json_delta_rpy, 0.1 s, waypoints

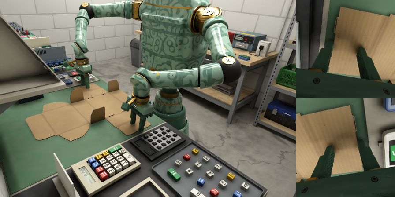R 448 -239 10, -1 10 -100, -2 -99 -10, 43. L 453 237 10, 0 -10 -99, -1 -99 10, 44. Base. Camera 889 765 504, -60 -65 -47, -75 66 5

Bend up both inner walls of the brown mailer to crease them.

{"right": {"position": {"x": 0.9, "y": 9.4, "z": 16.6}, "rotation": {"roll": 1.7, "pitch": 0.0, "yaw": -0.3}, "grip": 0.37}, "left": {"position": {"x": -0.6, "y": -10.5, "z": 15.9}, "rotation": {"roll": -1.5, "pitch": 0.2, "yaw": -0.1}, "grip": 0.37}, "base": {"forward": 0.1, "left": -0.1, "turn_left": 0.0}}
